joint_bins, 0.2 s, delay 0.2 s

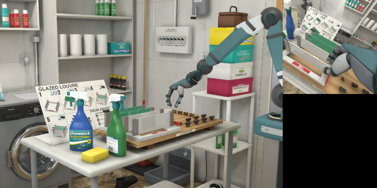R joints 66 7 127 2 28, 287 -448 185, 33 -4 -94, 3 -100 5, 24, tips 15 27 124, 21 66 125, 5 66 125. Torso joints 606. Base. Camera 1582 644 520, -69 -70 -17, -71 70 1

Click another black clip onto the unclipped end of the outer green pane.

127 128 128 128 128 66 128 128 128 128 128 128 128 128 128 128 93 128 128
